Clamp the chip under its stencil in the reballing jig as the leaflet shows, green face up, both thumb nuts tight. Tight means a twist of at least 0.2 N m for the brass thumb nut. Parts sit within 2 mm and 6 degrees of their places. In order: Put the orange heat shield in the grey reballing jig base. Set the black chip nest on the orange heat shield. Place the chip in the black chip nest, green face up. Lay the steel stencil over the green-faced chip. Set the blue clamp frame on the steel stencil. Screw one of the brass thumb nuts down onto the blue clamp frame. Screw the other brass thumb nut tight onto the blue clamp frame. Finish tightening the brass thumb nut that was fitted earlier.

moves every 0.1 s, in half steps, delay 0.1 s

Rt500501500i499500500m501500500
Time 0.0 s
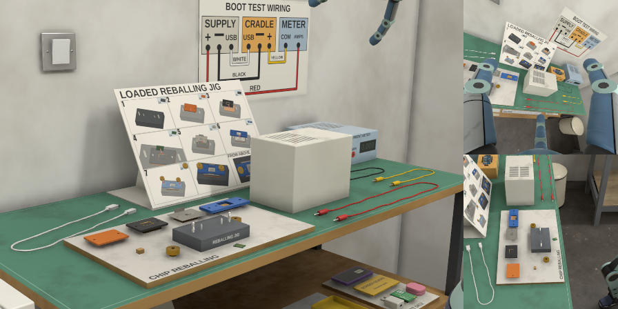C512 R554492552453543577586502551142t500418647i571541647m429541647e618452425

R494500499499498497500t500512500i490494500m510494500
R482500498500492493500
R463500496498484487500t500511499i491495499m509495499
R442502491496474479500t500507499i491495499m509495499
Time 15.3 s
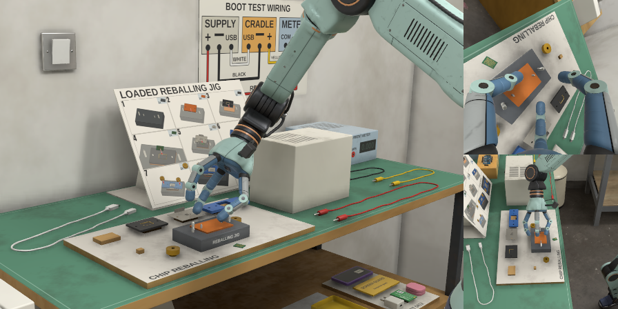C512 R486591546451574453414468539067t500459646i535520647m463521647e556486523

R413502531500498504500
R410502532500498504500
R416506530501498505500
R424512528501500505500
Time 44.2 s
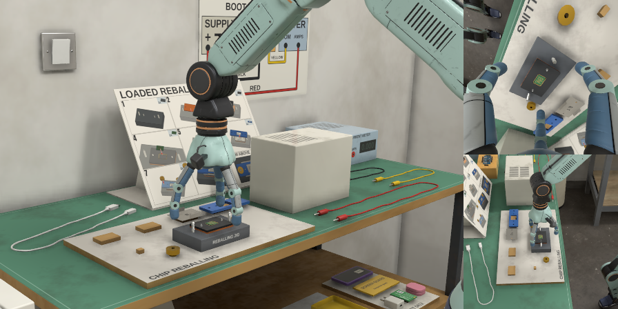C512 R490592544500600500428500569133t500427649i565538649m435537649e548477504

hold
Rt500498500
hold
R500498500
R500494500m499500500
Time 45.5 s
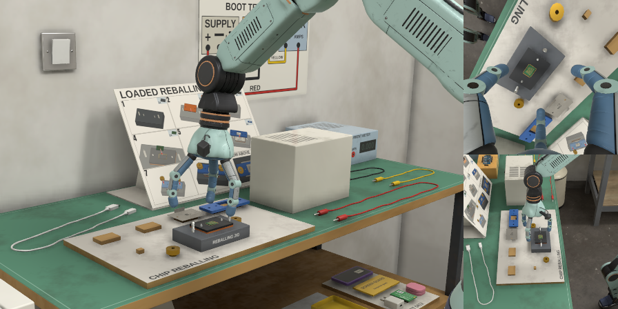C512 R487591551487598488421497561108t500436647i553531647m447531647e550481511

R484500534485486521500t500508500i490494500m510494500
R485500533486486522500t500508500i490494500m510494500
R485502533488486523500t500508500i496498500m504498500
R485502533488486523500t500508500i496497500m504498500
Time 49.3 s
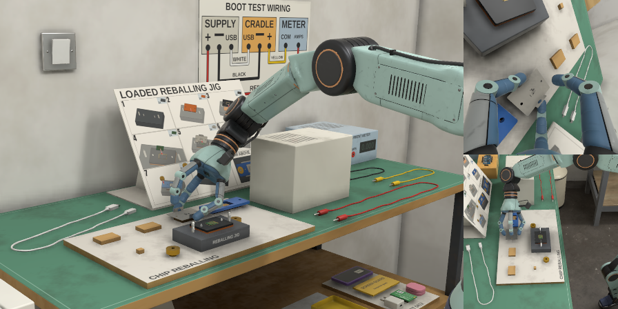C512 R475601573449571451414464537052t500464647i526514645m469520647e553521538

hold
R500490500
R500478500
R503462495
R507450485
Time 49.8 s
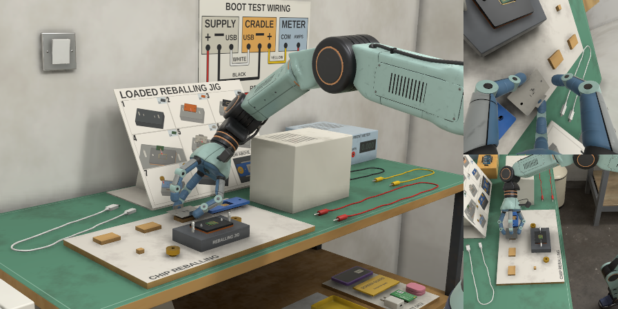C512 R475598573449571451414464537052t500465647i525514645m469520647e553520538

R517454464498500499500
R529468438
R538484418499502497500
R545494408
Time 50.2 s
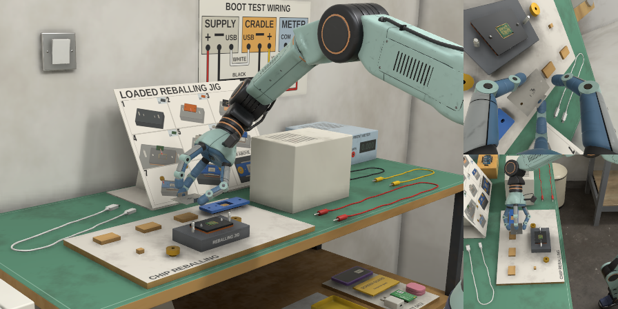C512 R479590565449570451415464538052t500465647i525514645m469520647e555503533

R544504409499500497500
R537510420499500497500
R526514443m505492498
R515514467
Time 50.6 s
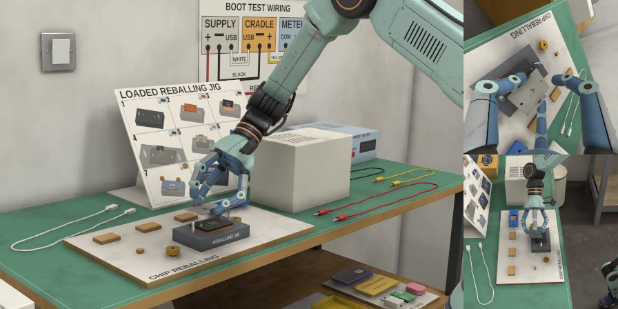C512 R488590546449571452415465540052t500465647i525514645m469520647e557486524

hold
R501502498
hold
hold
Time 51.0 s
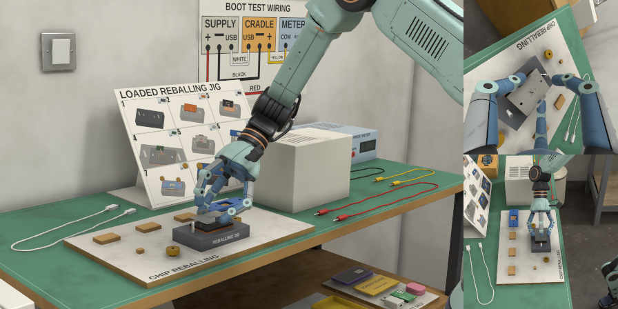C512 R490592542449571452415466539052t500464647i525514645m469520647e558485523

hold
R500502500
R500504500
R499506502
R501510503502500501500
R502510501
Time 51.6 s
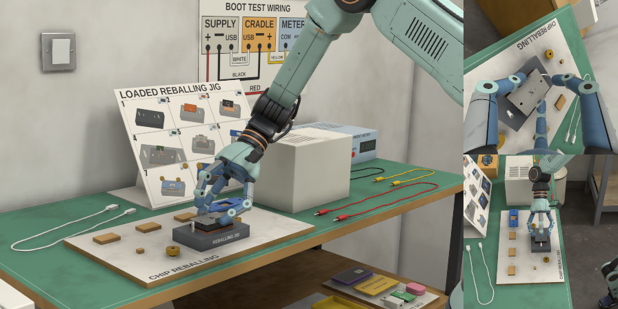C512 R490593542449571451415466539052t500464647i525514645m469520647e557485523

R500510500
R500508500
R500506500
R500502500
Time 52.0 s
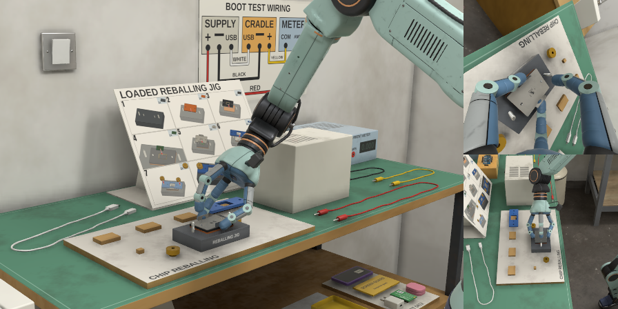C512 R490595542449571452415465539052t500464647i525514645m469520647e557486524

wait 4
Rt500503499m502496499
Rt500501500m501500500
Rt500498500i502501500m498501500
Rt500495500i504502500m497502500
Rt500493500i509505501m494502500
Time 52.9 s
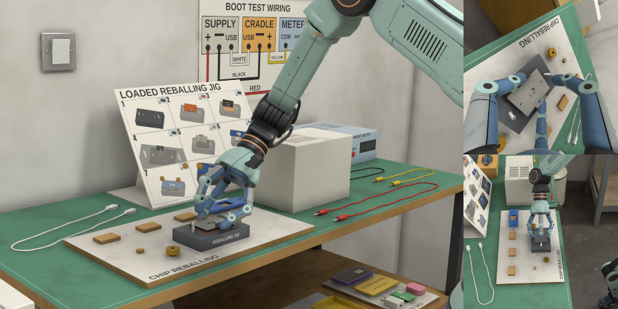C512 R490595542449571452415465539053t500464647i526514645m468521647e557487524

Rt500492500i508505501m494501500
Rt500493500i507504501m494501500
Rt500493500i504503500m494500499
hold
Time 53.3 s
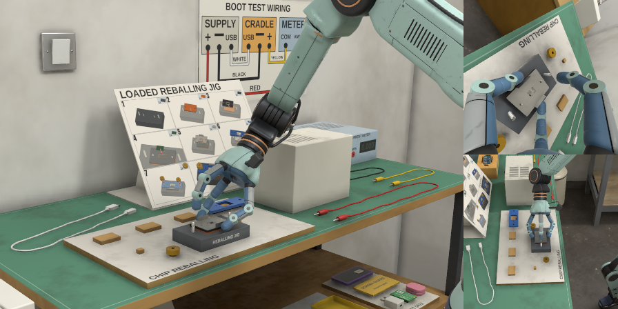C512 R490595542449571452415465539065t500459646i534519646m465522647e557486524

R500500500i501501500m494500500
Rt500495501
R502500501t500500501i498499500m501498501
Rt500505500i495497499m505497500
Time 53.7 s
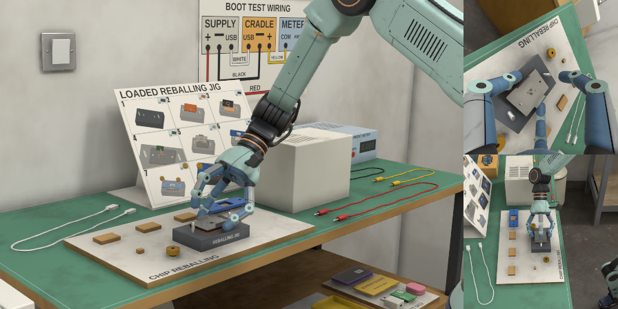C512 R490594542449571452415465539070t500456646i536521646m462522646e557486524

hold
Rt500505499m505497499
Rt500498500i504502501m498501500
hold
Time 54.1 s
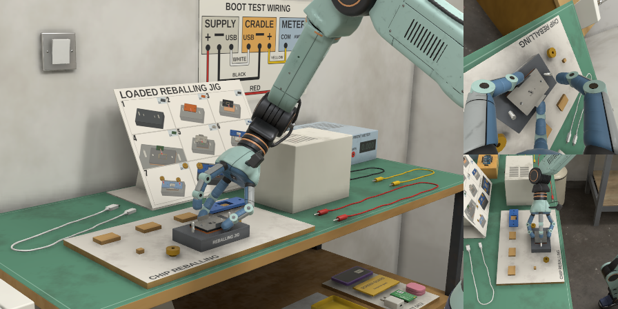C512 R490595542449571452415465539061t500461646i532518645m466520646e557486524

Rm497502501
hold
Rm499500500
R498496499
R498488499
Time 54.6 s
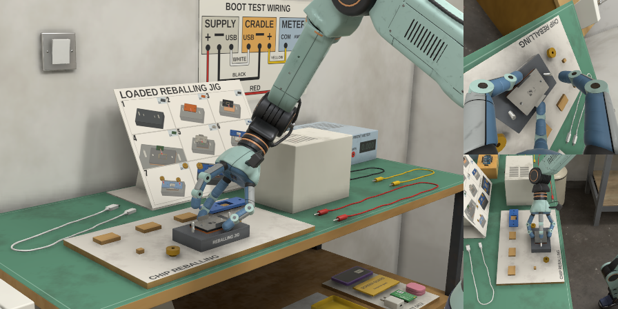C512 R490595542449571452415465539067t500458646i536520647m464521647e557486524

R501480505
R502472515505500496500
R500474535511498490500t500501500i498499500m502499500
R497484562518498483500t500504499i494497499m505497499
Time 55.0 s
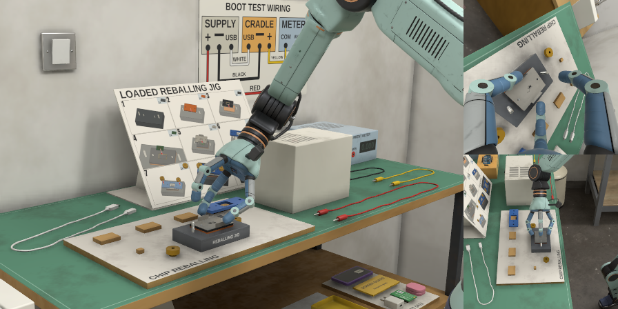C512 R490590544450573453414466539068t500458646i536521647m463521646e558484522

R499494582522500476500t500501500i498499500m502499500
R499498593526500473500t500504500i495497499m505498500
R499502598528498473500t500500501i499499500m501500500
R499510600529498471500t500503500i495497499m505497499
